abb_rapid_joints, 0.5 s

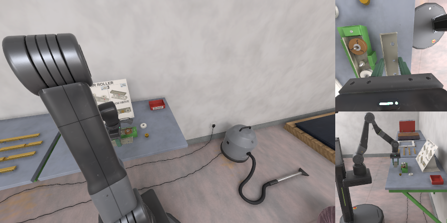R joints 0 29 104 0 48 -73, 454 -69 925, 0 0 -100, -95 30 0, 40. Torso joints 447. Base. Camera -97 -47 1502, 67 -43 -60, -54 -84 0
MoveAbsJ [0.5,28.6,103.8,0.0,47.5,-73.2], vmax, fine, tool0;
g_MoveTo 39.7;
Set_torso [446.9];
Set_base [0.0,0.0,0.0];

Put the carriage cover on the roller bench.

MoveAbsJ [0.4,34.9,106.5,0.1,38.6,-73.2], vmax, fine, tool0;
g_MoveTo 29.4;
Set_base [0.1,0.0,0.0];
